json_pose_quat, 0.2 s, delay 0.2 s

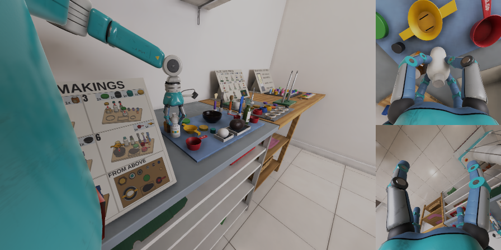R 410 -389 354, 0 0 -100, 1 100 0, 126, tips 0 -73 123, 72 0 123, 0 72 123, -72 0 123. L 411 483 81, 1 0 -100, 29 -96 0, 36, tips 0 25 122, 25 0 122, 0 -25 123, -24 0 122. Base. Head 50 25. Camera 136 71 293, 58 69 -42, 76 -64 0
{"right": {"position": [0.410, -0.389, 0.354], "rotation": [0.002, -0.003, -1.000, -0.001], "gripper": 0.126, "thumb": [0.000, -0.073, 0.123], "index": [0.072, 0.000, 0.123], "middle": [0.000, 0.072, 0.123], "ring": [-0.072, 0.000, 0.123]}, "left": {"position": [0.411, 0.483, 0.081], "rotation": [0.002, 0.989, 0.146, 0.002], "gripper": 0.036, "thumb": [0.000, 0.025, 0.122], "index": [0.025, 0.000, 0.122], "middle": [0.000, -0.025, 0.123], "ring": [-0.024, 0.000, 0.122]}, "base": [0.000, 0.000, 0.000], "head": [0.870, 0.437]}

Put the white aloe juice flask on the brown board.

{"left": {"position": [0.410, 0.483, 0.100], "gripper": 0.021, "thumb": [0.000, 0.019, 0.120], "index": [0.015, 0.000, 0.119], "middle": [0.000, -0.015, 0.120], "ring": [-0.015, 0.000, 0.119]}}
